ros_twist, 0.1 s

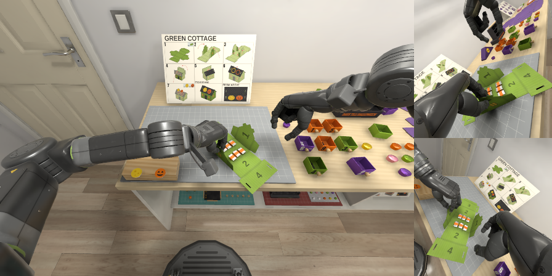R 404 -205 181, -7 12 -99, 87 49 0, 19, tips 15 23 125, 15 71 125, 7 44 74, -10 40 66, -21 39 59. L 414 -39 88, 20 -20 -96, -68 68 -28, 0, tips 15 -39 124, 24 -50 125, 6 -53 125, -10 -40 57, -22 -41 52. Base. Head 0 45. Camera 108 -1 492, 65 0 -76, 0 -100 0

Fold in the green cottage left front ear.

right_twist: {linear: {x: 0.000, y: 0.000, z: 0.000}, angular: {x: 0.00, y: 0.00, z: 0.00}}
right_gripper: {position: 0.018}
right_thumb: {thumb_x: 0.000, thumb_y: 0.000, thumb_z: 0.000}
right_index: {index_x: 0.000, index_y: 0.000, index_z: 0.000}
right_middle: {middle_x: 0.000, middle_y: 0.000, middle_z: 0.000}
right_ring: {ring_x: 0.000, ring_y: 0.000, ring_z: 0.000}
right_little: {little_x: 0.000, little_y: 0.000, little_z: 0.000}
left_twist: {linear: {x: 0.017, y: 0.034, z: -0.007}, angular: {x: 0.04, y: 0.02, z: 0.68}}
left_gripper: {position: 0.000}
left_thumb: {thumb_x: 0.000, thumb_y: 0.000, thumb_z: 0.000}
left_index: {index_x: 0.000, index_y: 0.000, index_z: 0.000}
left_middle: {middle_x: 0.000, middle_y: 0.000, middle_z: 0.000}
left_ring: {ring_x: 0.004, ring_y: -0.007, ring_z: -0.009}
left_little: {little_x: 0.000, little_y: 0.000, little_z: 0.000}
cmd_vel: {linear: {x: 0.000, y: 0.000}, angular: {z: 0.00}}
head: {pan: 0.00, tilt: 0.00}
